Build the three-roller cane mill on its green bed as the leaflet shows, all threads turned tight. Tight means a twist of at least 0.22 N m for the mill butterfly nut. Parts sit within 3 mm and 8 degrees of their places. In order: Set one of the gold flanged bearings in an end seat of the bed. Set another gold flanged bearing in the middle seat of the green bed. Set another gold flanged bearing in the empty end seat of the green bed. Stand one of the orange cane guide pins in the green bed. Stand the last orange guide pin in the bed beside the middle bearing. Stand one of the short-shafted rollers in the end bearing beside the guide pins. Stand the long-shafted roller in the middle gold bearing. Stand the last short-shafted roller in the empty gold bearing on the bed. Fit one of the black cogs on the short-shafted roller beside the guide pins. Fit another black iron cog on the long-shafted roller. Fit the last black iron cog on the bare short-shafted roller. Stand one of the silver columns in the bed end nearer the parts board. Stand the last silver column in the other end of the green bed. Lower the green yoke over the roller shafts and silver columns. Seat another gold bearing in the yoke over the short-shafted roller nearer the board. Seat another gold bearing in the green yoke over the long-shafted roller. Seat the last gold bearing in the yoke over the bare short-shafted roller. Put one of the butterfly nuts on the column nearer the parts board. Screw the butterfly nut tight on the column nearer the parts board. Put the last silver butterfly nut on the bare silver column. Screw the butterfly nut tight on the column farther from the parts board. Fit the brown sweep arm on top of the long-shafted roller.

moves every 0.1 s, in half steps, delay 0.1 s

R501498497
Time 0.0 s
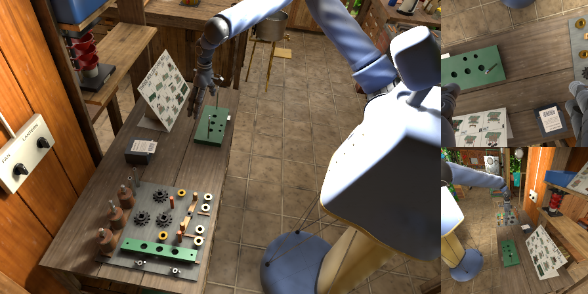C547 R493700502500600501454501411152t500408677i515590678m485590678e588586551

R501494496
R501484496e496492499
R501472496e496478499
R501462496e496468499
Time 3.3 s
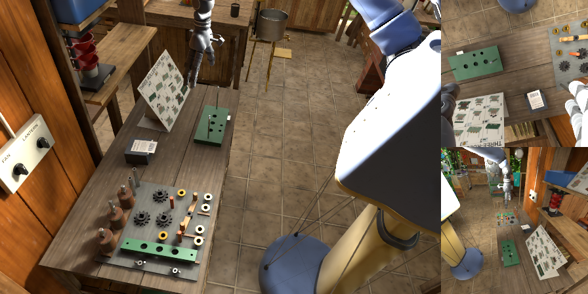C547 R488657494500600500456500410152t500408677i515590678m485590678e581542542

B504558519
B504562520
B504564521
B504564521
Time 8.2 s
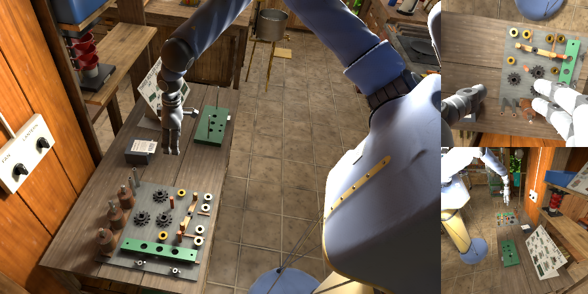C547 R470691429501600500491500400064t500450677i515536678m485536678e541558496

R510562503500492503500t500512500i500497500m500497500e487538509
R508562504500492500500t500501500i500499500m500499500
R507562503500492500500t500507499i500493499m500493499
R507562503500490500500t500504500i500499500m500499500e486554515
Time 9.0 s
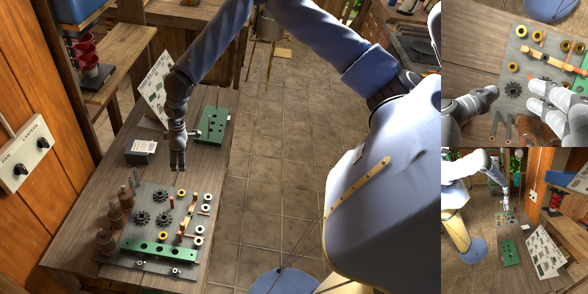C547 R472720431501600499505499400039t500468676i515529678m485529678e535578501

R505562497500492500500e486544500
R503562498500490503500e486546500
R504560499500492503500e487544499
R503548500498494501500e491540501
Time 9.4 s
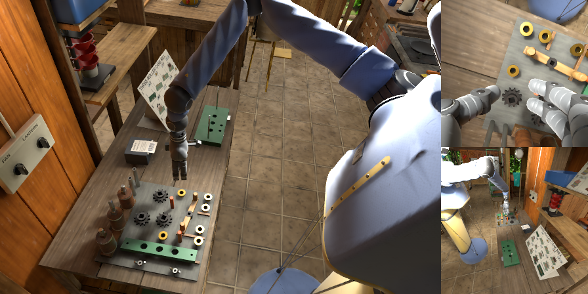C547 R473734431501600499512499401039t500468676i515530678m485530678e532588500

R503538498500494500500e496548508
R503532498e500558514
R500532497501498502500e500554514
R502534499500496500500e497538507
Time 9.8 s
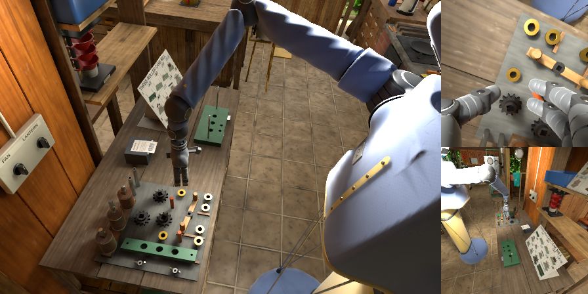C547 R473744431501600499516499401039t500468676i515530678m485530678e530597502

R500534497498496501500e494528499
R502534496501496502500
R502530496501496502500
R503532498500496500500
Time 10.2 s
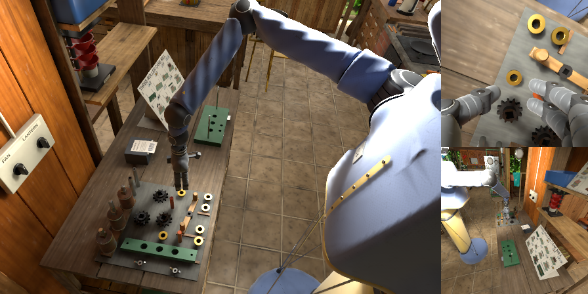C547 R473752432501600499519499402039t500468676i515530678m485530678e529604501

R502532499498496501500
R502534499498496501500e503542508
R502532499501496502500e506554513
R502518499e505540511
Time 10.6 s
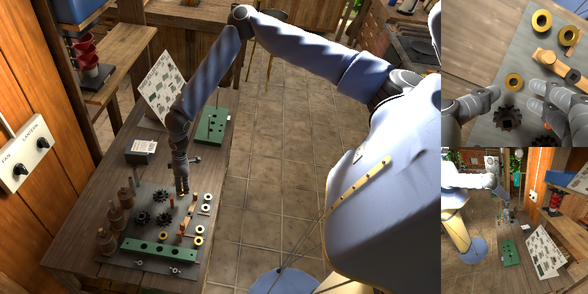C547 R473760432501600498522498402039t500468676i515530678m485530678e528610502

hold
R502496496500500500500
hold
R500498497
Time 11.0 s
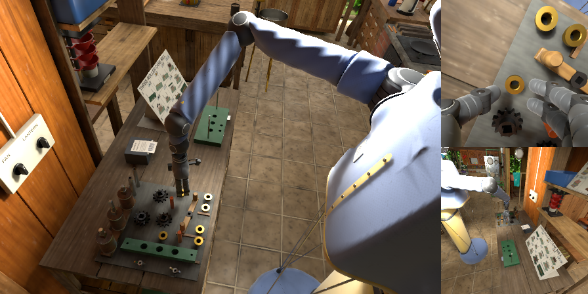C547 R473762432501600498523498403039t500468676i515530678m485530678e529615503

R503512498
R504526499
R503532498
R502532496
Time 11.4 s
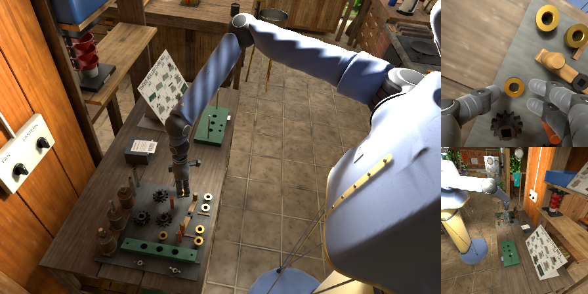C547 R474765432501600498523498403039t500468676i515530678m485530678e529617502

R502526496
R502518499
R502508499
hold
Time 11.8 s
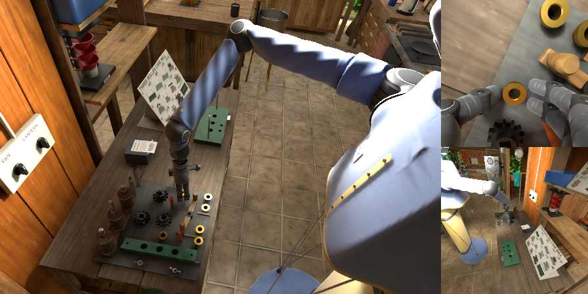C547 R473772432501600498523498403039t500468676i515530678m485530678e528622502

hold
Rt500505500i500496500m500496500
hold
Rt500505500i500496500m500496500
Rt500505500i500496500m500496500
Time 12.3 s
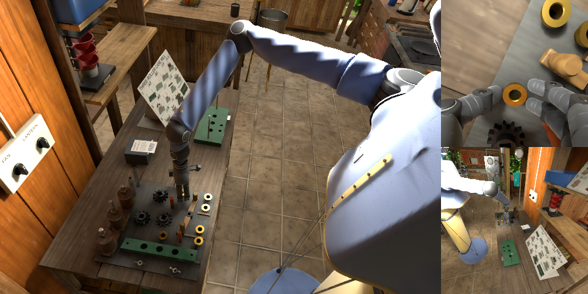C547 R474772432500600498523498403033t500472677i515527678m485527678e528622502

Rt500500501i500496500m500496500
Rt500499500i500496500m500501500
Ri500496500m500501500
Ri500496500
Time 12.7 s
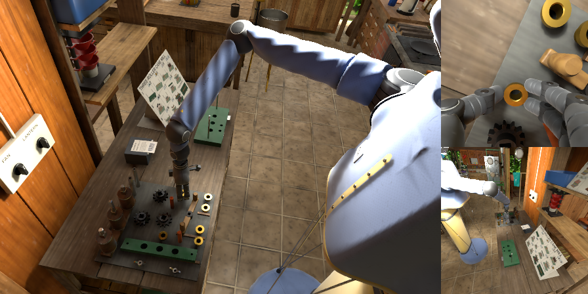C547 R474772432500600498523498403029t500473677i515523678m485526678e528622502

Rt500506498i500498499m500496499
Rt500512497i500495498m500492498
Rt500512497i500495498m500492498
Rt500512496i500492497m500491497
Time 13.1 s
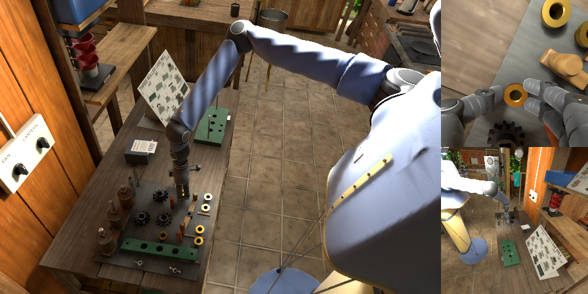C547 R474772432501600498523498403027t500475676i515522678m485525678e528622502

Rt500513496i500490497m500489497
Rt500514495m500488497
Ri500489497
Rt500514495
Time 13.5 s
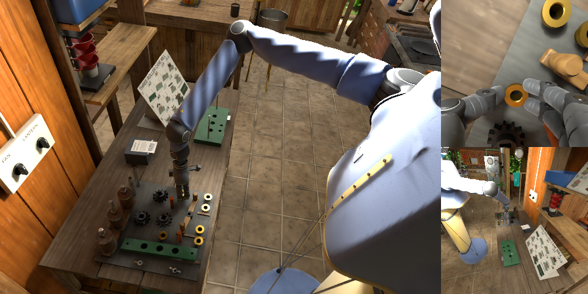C547 R474772432501600498523498403025t500476676i515521678m485525678e528622502

Rm500487496
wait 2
R502496496
R503494493
hold
R500496497
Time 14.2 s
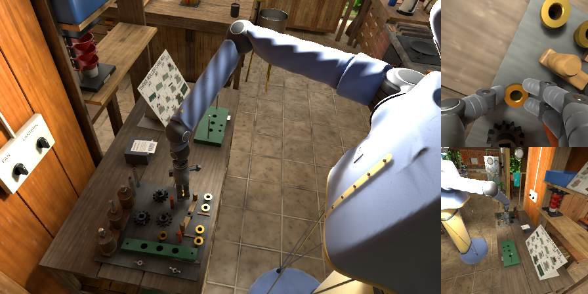C547 R474772431501600498523498403025t500476676i515521678m485525678e528622501

hold
R502496499
R502482499
R503466498e503478505
R511442502500498500500e509458513
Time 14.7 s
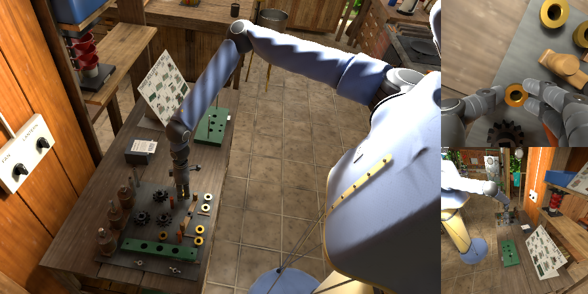C547 R474771432500600498523498403025t500476676i515521678m485525678e528621502

R523420508500494500500t500515495i500489496
R542416524500492500500t500517494i500487495m500485495
R561422538500492500500t500519492i500486494m500483494
R574434548499492498500t500520492i500485494m500482494e570452563
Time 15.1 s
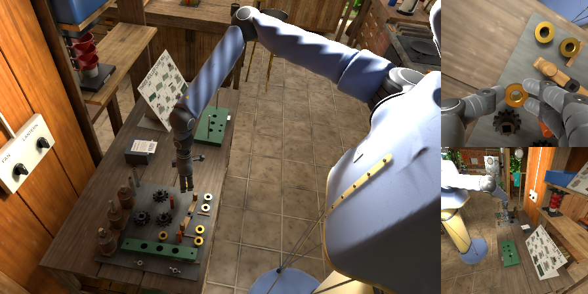C547 R480754436500600498527498404025t500476676i515521677m485525678e537607511

R578446558499492498500i500486495e573458561
R578458565499492498500e583468566
R575464572500492500500e592476567
R574474577500492497500e595486565
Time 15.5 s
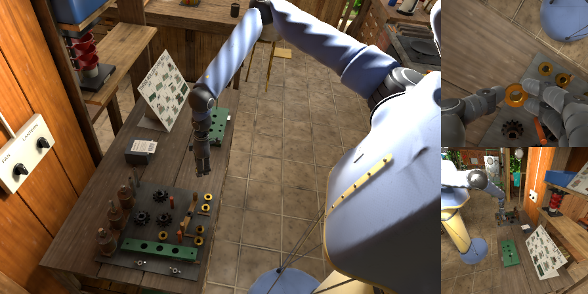C547 R495744447500600497532498405024t500476676i515520677m485525678e550600522

R567474585500492497500e596486559
R559478590500490500500e600488554
R551482593500490500500e607496554
R539482597500492500500e610528552
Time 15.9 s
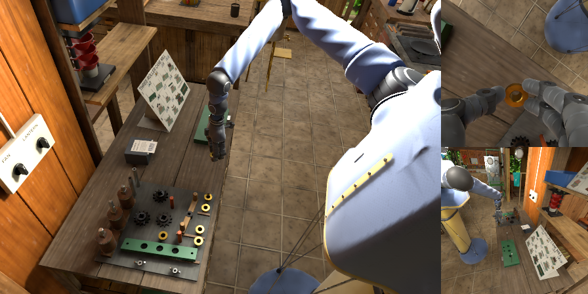C547 R511739468500600497539497408024t500476676i515520677m485525678e578596538

R528482602502492499500e616552553
R517484608502492499500e598542538
R507488607502492499500e573516524
R495492607500492500500e555504515
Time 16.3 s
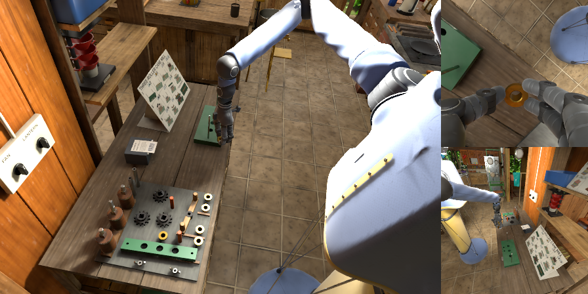C547 R516736492500600496545497411024t500476676i515520677m485525678e600604547

R486498605500492500500e536504509
R478508604503494500500e515508504
R472518603503492500500e501508502
R469532595501492502500e489512498
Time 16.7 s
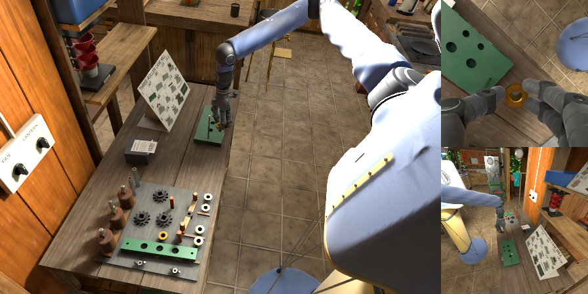C547 R513737515501600496550496414024t500476676i515520677m485525678e605604548

R466546588501492502500
R469562571503492500500
R475574552502492503500
R485572530502494503500e474552494
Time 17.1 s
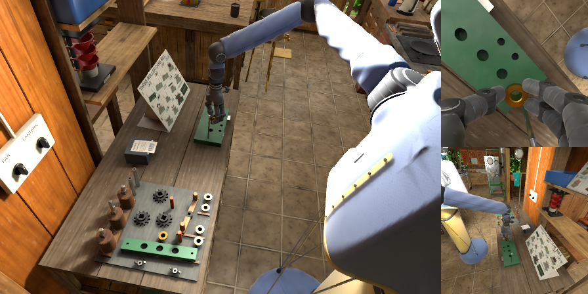C547 R507747532502600495555495417024t500476676i515520677m485525678e600608547

R494562512e483554500
R500546500
R502530496501498502500
R501512494
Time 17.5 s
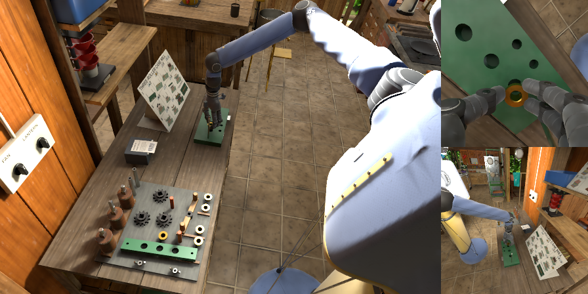C547 R504762537501600495557495418024t500476676i515520677m485525678e596617547

hold
hold
hold
hold
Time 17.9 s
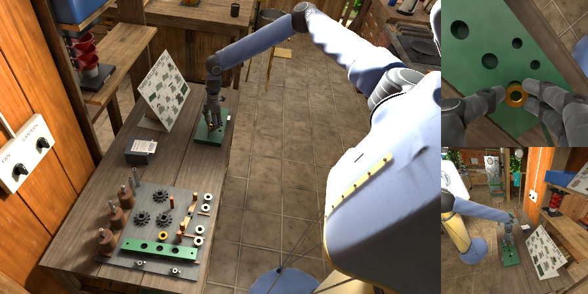C547 R504764536501600496558496419024t500476676i515520677m485525678e595618546

R502500499501500502500
R502504499502500503500
R502506499
R500504497
R502506496
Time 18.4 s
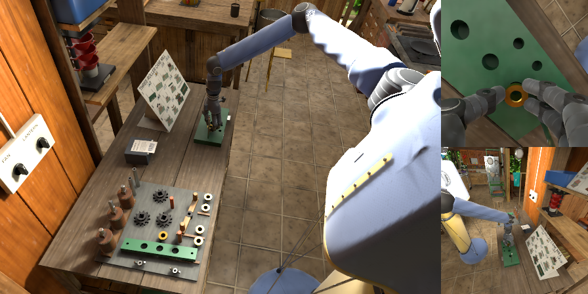C547 R504765537500600497558497419024t500476676i515520677m485525678e596618547

R502506496
R503506498
R502504499
R500502497
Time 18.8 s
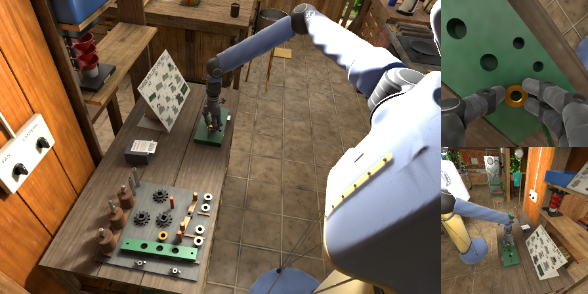C547 R504767537500600497558497419024t500476676i515520677m485525678e595620546

hold
Rt500519493m500481493
R500498497498500501500
hold
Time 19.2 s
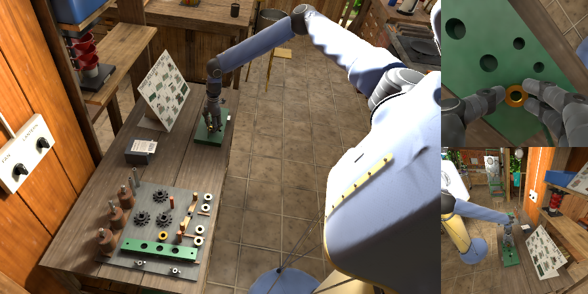C547 R504768537500600497558498419024t500476676i515520677m485525678e595620546

Rt500515495i500489496m500485495
Rt500506498i500496498m500494498
Rt500499500i500501500m500501500
Rt500498500i500501500m500502500
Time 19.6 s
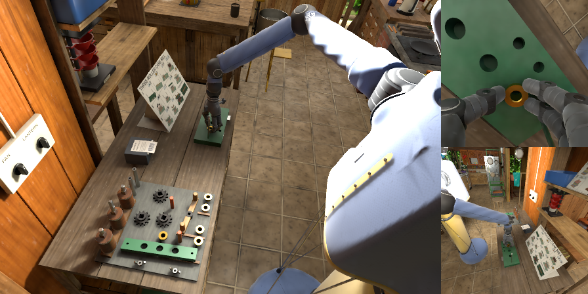C547 R504768537499600496558497419026t500476676i515522677m485526678e596620546

Rt500497500i500502500m500502500
Rt500496500i500503500m500503500
Rm500501500
Rt500495501
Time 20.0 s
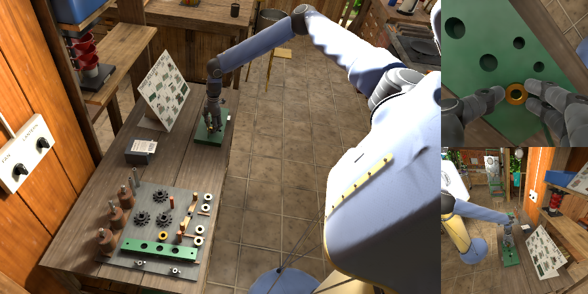C547 R504768537499600496558497419031t500474676i515524677m485529678e596620546

R502496496
R502484496t500496501
R504468495
R516454481500498500500t500499500i500502500
R534448459502494499500i500503500
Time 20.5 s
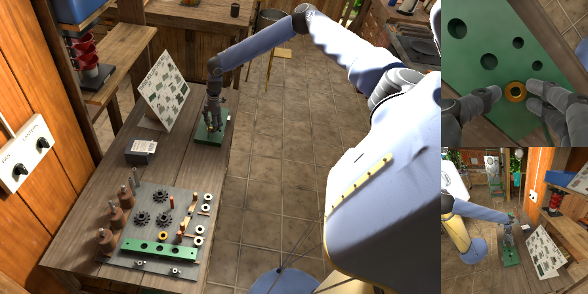C547 R504765536499600496558497419036t500469677i515526678m485529678e597619547

R550458435502492499500t500501500e533480508
R559472417500490497500t500499500i500503500m500502500
R552486407499490498500
R544494400499490498500
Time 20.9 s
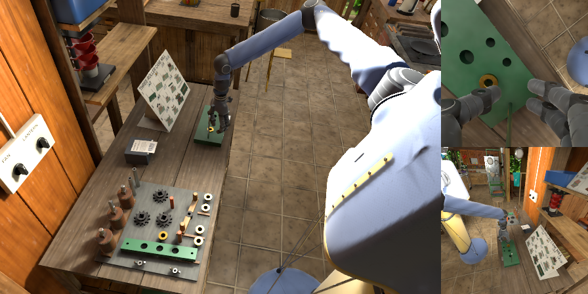C547 R514756524499600497563498422037t500469676i515529678m485529678e605614549

R535500394499490498500e489504498
R526502391500488500500e471506491
R513500390502488499500e453508489
R503500390499490498500e441510486
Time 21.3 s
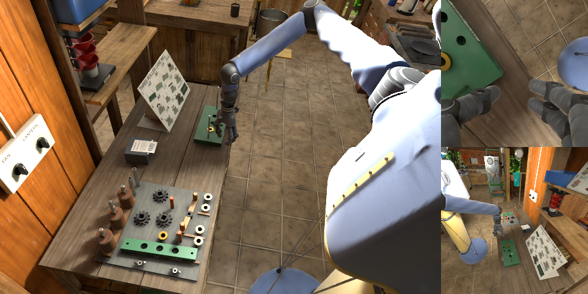C547 R521757502499600498569499427040t500468677i515530678m485531678e603615549

R493498390499490498500e429506479
R487502392499490498500e421508475
R480500392500490500500e416510469
R475500392500490500500e411510465
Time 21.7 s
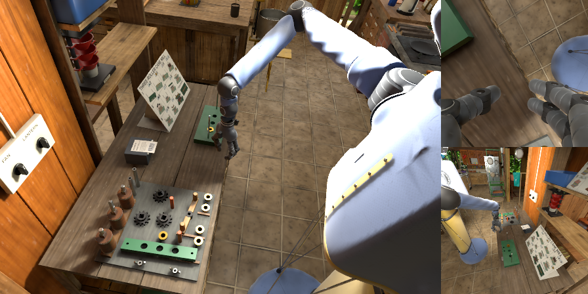C547 R519757476500600498575498434040t500468677i515530678m485531678e582617542

R470500396500490500500e410512456
R468500395500490500500e410516453
R466500394500490500500e406514444
R468502395499490498500e408512440
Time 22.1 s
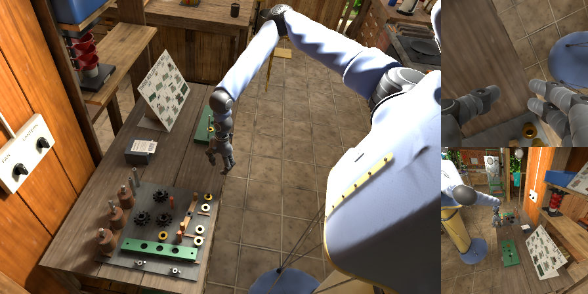C547 R513758456500600499579499439040t500468677i515530678m485531678e566618534

R467500401500490500500
R470506406500490500500
R476514424500492500500
R485520444500494500500
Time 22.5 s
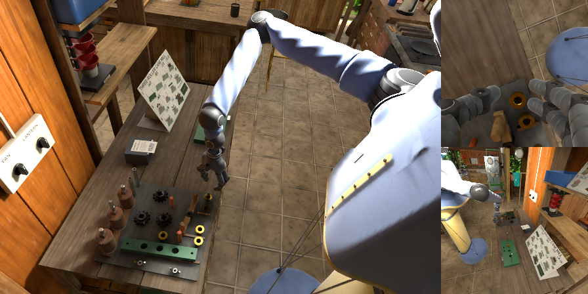C547 R506759435501600499583498445040t500468677i515530678m485531678e547621520

R494522470
R499522491e495516493
R503514498e501506502
Re504506502
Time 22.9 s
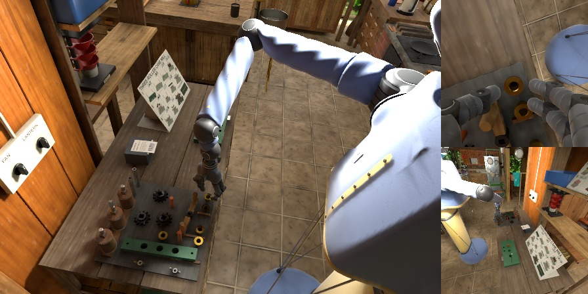C547 R504765427502600499585498447040t500468677i515530678m485531678e540625514

hold
hold
hold
hold
